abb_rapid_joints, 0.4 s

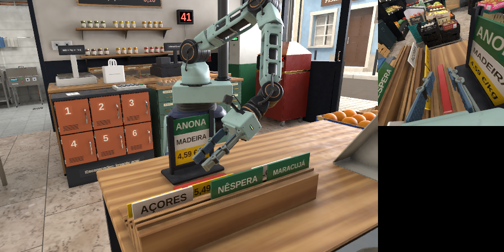R joints -54 61 -32 102 -49 39 -41, 568 38 90, 42 -71 -56, -86 -51 0, 42. Torso joints 405. Base. Camera 1234 43 391, -96 -7 -29, -6 100 -4
MoveAbsJ [-54.1,61.3,-31.7,101.8,-48.6,38.5,-41.4], vmax, fine, tool0;
g_MoveTo 42.0;
Set_torso [404.6];
Set_base [0.0,0.0,0.0];

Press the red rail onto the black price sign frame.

MoveAbsJ [-51.9,66.4,-30.6,98.3,-48.5,36.5,-40.0], vmax, fine, tool0;
Set_base [0.1,0.1,0.0];
